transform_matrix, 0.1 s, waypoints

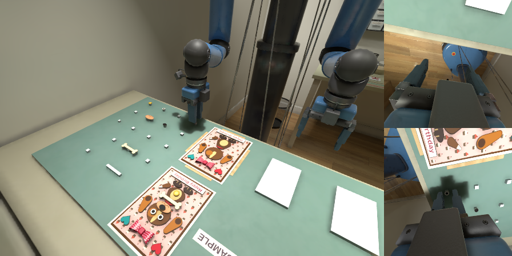R 344 -176 46, 1 0 -100, 99 -15 1, 23. L 282 216 54, 0 0 -100, -15 -99 0, 94. Base. Camera 866 81 423, -72 -37 -59, -47 89 1
right matrix: 0.150 0.989 0.007 0.344 0.989 -0.150 0.003 -0.176 0.004 0.006 -1.000 0.046; gripper: 0.023
left matrix: 0.989 -0.151 0.003 0.282 -0.151 -0.989 0.000 0.216 0.003 -0.001 -1.000 0.054; gripper: 0.094
base: 0.000 0.000 0.000

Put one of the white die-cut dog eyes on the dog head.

right matrix: 0.150 0.989 -0.009 0.342 0.989 -0.150 -0.010 -0.177 -0.011 -0.007 -1.000 0.040
left matrix: 0.988 -0.151 0.000 0.283 -0.151 -0.988 -0.006 0.216 0.001 0.006 -1.000 0.054
